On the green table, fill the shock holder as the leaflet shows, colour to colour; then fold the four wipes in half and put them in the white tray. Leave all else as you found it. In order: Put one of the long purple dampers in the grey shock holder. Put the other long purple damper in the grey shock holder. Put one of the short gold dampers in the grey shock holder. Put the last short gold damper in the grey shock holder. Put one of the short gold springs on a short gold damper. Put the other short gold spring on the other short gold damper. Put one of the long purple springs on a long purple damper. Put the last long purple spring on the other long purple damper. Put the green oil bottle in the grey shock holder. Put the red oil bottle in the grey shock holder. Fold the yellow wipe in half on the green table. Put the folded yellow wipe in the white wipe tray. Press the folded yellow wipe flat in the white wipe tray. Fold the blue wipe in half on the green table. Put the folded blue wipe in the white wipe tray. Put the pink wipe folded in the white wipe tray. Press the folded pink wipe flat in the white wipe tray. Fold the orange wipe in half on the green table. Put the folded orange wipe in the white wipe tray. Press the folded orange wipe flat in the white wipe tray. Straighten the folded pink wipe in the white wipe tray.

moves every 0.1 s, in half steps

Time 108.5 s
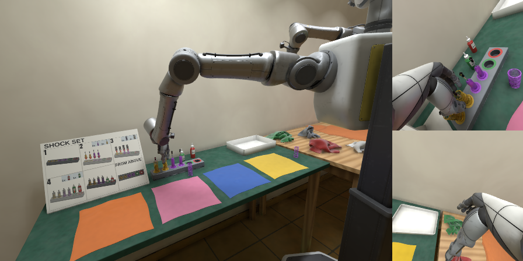C515 R632494536500600500494500600104t509490633i525612635m507613635r489613631e721450510 L451595479497600498498498400036t514476634i526423635m507423635r489457571e492482411

hold
hold
L502484496
L502468496
L503452498
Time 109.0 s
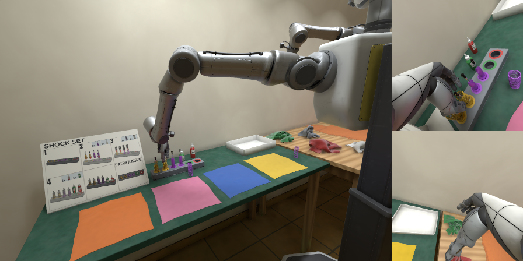C515 R632494536500600500494500600104t509490633i525612635m507613635r489613631e721450510 L451592479497600498498498400036t514476634i526423635m507423635r489456571e493479411

L506442495500502500500
L525442480502510496500
L544450463502518493500
L562472462502524496500
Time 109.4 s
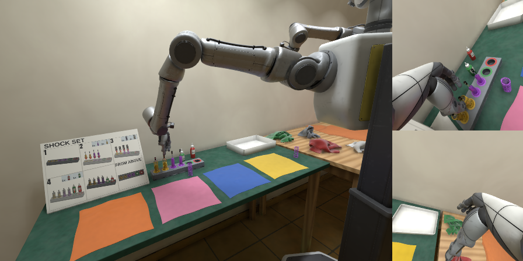C515 R632494536500600500494500600104t509490633i525612635m507613635r489613631e721450510 L455581475499600499491499400036t514476634i526423635m507423635r489456571e495468408

L573492471502530499500
L579504479500534497500
L582510487500534497500
L581518495499530498500
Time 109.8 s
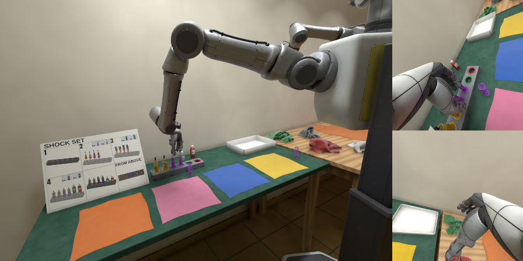C515 R632494536500600500494500600104t509490633i525612635m507613635r489613631e721450510 L472581471500600500468500405036t514476634i526423635m507423635r489456571e497462407

L576526502500528500500
L558536505500520500500
L536544506499512498500
L522542503
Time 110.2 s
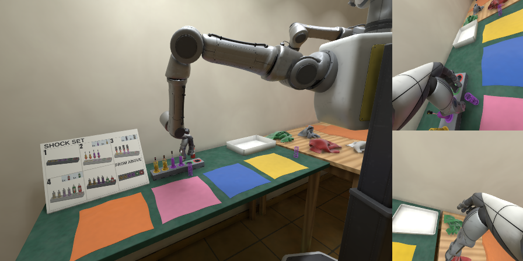C515 R633494536500600500494500600104t509490633i525612635m507613635r489613631e721450510 L484589472500600500454499411036t514476634i526423635m507423635r489456571e495467408

L513532501502502499500
L507516500
hold
hold
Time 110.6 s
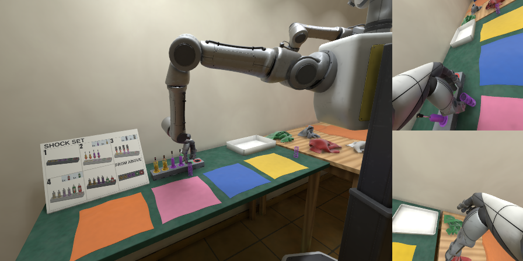C515 R632494536500600500494500600104t509490633i525612635m507613635r489613631e721450510 L485594472500600500453500412036t514476634i526423635m507423635r489456571e494471409

hold
L502506496
L500514497
L502520499
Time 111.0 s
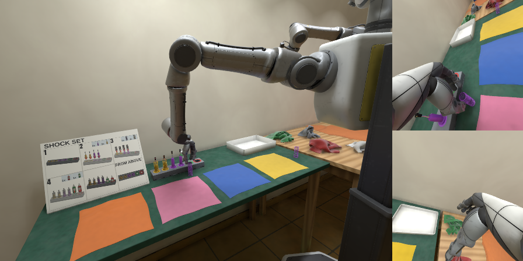C515 R632494536500600500494500600104t509490633i525612635m507613635r489613631e721450510 L485595472500600500453500412036t514476634i526423635m507423635r489456571e494473409

L503520498
L502518499
L502516499
L503514498
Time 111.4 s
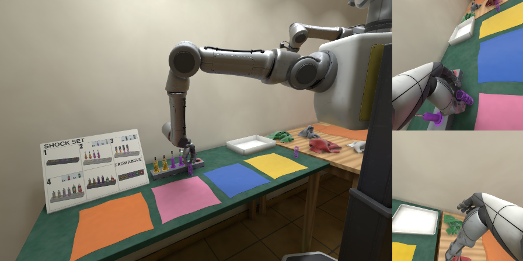C515 R632494536500600500494500600104t509490633i525612635m507613635r489613631e721450510 L485600473500600500453500412036t514476634i526423635m507423635r489456571e493477409

L503510498
L502504499
hold
hold
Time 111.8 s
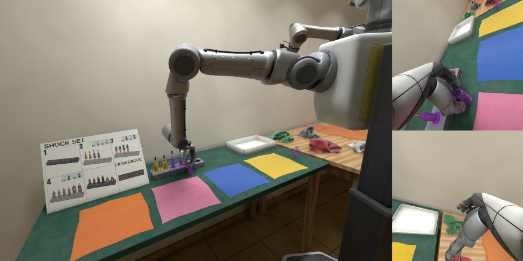C515 R632494536500600500494500600104t509490633i525612635m507613635r489613631e721450510 L485602473500600500453500412036t514476634i526423635m507423635r489456571e493479410

hold
Lt501497500i500503500m500503500
Lt501495500i500504500m500505500
Li500504500
Lt501496500i500504500m500505500
Lt501496500i500504500m500505500
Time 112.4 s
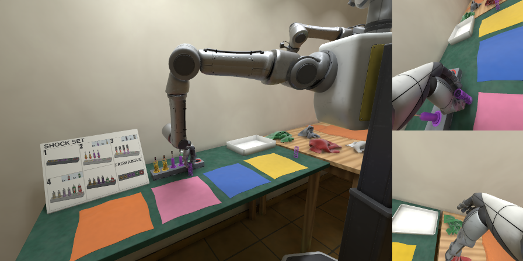C515 R632494536500600500494500600104t509490633i525612635m507613635r489613631e721450510 L485602473500600500453500412027t515471634i526428635m507428635r489456571e493479410

Li500504500
Lt501496500i500504500m500505500
Li500504500m500505500
Lt500501500i500504500m500502500
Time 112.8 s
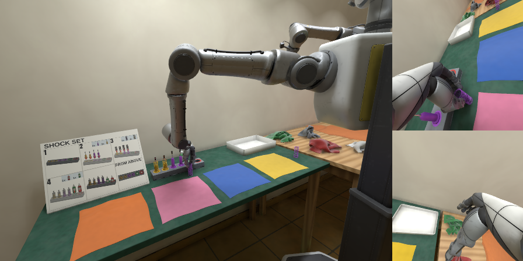C515 R632494536500600500494500600104t509490633i525612635m507613635r489613631e721450510 L485602473500600500453500412019t515468634i526432635m507433636r489456571e493479410

Lt500499500i499500500
Lt501494499i499501500m499502499r500500499
Lt501489497i499502499m499504498r500500497
Lt501490498
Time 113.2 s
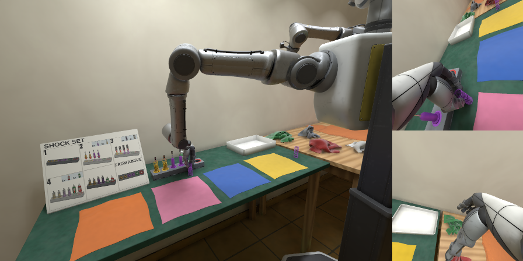C515 R632494536500600500494500600104t509490633i525612635m507613635r489613631e721450510 L485602473500600500453500412018t516468634i525432636m506434635r489456570e493479410

Lt501491498i500505499r500500497
Lt500492498m500505498r500500497
Lt500492498r500500497
Lt500493499i499504499m500504499r500500497
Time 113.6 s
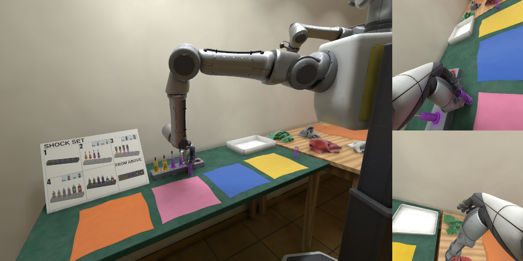C515 R632494536500600500494500600104t509490633i525612635m507613635r489613631e721450510 L485602473500600500453500412017t516467634i526433636m506434635r489456566e493479410

Lt500495499i499503499r500499497
Lt500494499
Lt500494498m500503499
Lt500494498r500499499
Lt500494498
Lt500494499
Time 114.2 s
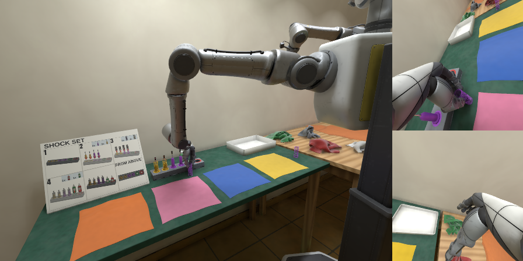C515 R632494536500600500494500600104t509490633i525612635m507613635r489613631e721450510 L485602473500600500453500412017t516467634i526434636m506434635r489455563e493479410

L503492498t500494499
L503480498t500494499
L502466496t500493498
L500454497t499493498
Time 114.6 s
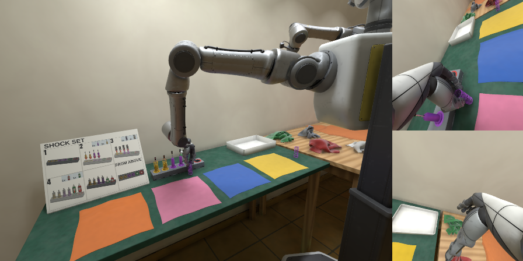C515 R632494536500600500494500600104t509490633i525612635m507613635r489613631e721450510 L485598473500600500453500412017t516468634i526434635m506434635r489454563e493475409

L497442500500498500500t499493498
L491430501500496500500t499494499
L482424503500490500500t499494499
L471422504500484500500t499494499
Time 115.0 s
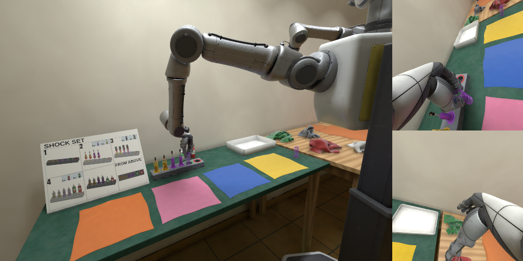C515 R632494536500600500494500600104t509490633i525612635m507613635r489613631e721450510 L482584473500600500456500410017t516468634i526433636m506434635r489454563e496464408

L460426507500480500500t499494498
L453432510500476500500t499494498
L449442515500472500500t499494498
L447452519500472500500t499494499
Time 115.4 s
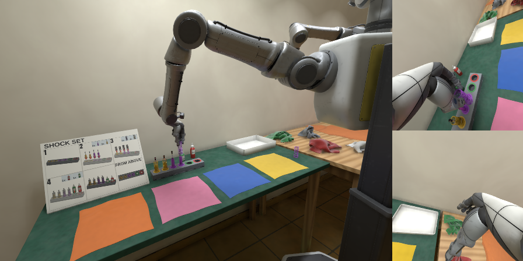C515 R632494536500600500494500600104t509490633i525612635m507613635r489613631e721450510 L472569476500600500473500404017t516467634i526433636m506434635r489454563e499455406

L452468523500478500500t499493499
L459486525501488502500t499494499
L469498525t499494498
L479502523t498494498
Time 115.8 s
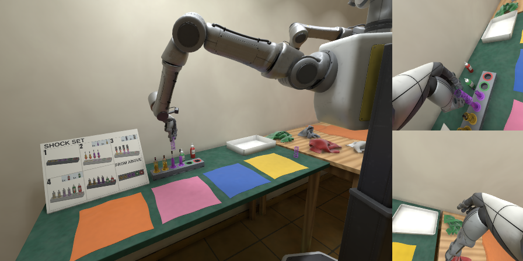C515 R632494536500600500494500600104t509490633i525612635m507613635r489613631e721450510 L463566482500600500484500401017t516467634i526433636m506434635r489454563e498458408

L489502513t498494498
L498500504t498494499
Lt498494499
Lt498494499
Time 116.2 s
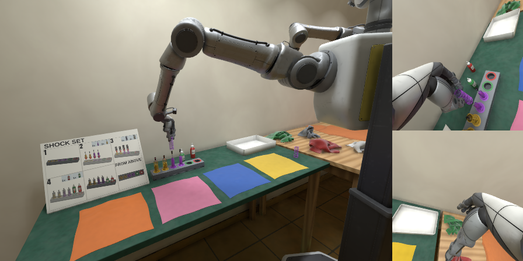C515 R632494536500600500494500600104t509490633i525612635m507613635r489613631e721450510 L461566484500600500484500401018t516468634i526433635m506434635r489454563e497461408

Lt498494498
L502502496500498500500t498494498
L502508499t498494498
L502512499t498494498
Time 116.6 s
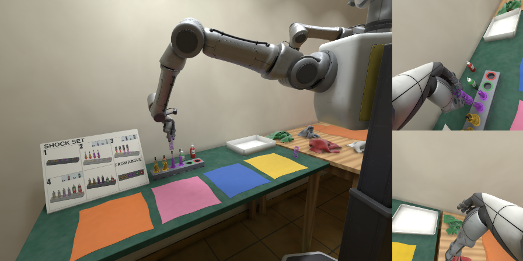C515 R632494536500600500494500600104t509490633i525612635m507613635r489613631e721450510 L461567484500600500484500401017t516468634i526433635m506434635r489454563e497461408

L503516500t498494499
L504520499t498494499
L503524498t498494499
L503526498t498494498
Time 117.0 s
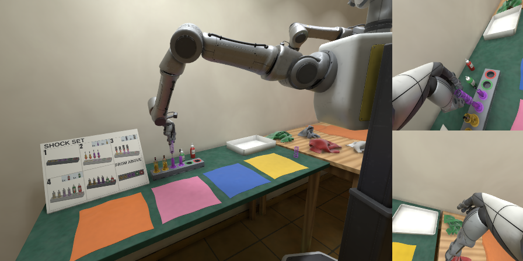C515 R632494536500600500494500600104t509490633i525612635m507613635r489613631e721450510 L461572485500600500484500401018t516468634i526433635m506434635r489454563e496465409

L503524498500500503500t498494498
L502520496t498494498
L502516496t498494499
L504516495t498494499
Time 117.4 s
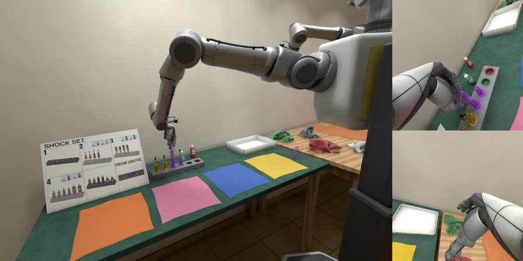C515 R632494536500600500494500600104t509490633i525612635m507613635r489613631e721450510 L461578484499600499484499401017t516468634i526433635m506434635r489454563e495469409

L505518496t498494499
L503518498t498494498
L502518496t498494498
L502518496t498494498
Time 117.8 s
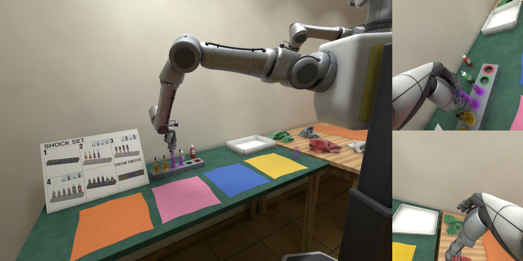C515 R632494536500600500494500600104t509490633i525612635m507613635r489613631e721450510 L461582484499600499484499401017t516468634i526433635m506434635r489454563e494473409

L504518495t498494499
L504518495t498494499
L503520498t498494499
L503518498t498494498
